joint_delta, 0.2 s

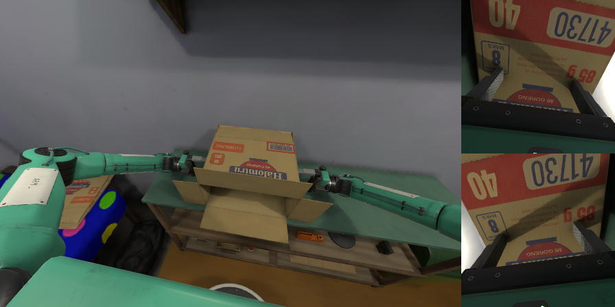R joints 69 52 -104 81 10 62 -43, 593 -187 917, 0 100 0, 11 0 -99, 110. L joints 76 51 -114 80 17 64 -48, 593 197 916, 0 -100 0, -12 0 99, 110. Torso joints 653. Base. Camera 138 14 1450, 73 12 -68, 17 -99 0

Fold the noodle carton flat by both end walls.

R497473489464507514552500 L489473495464514513550500 B500500500
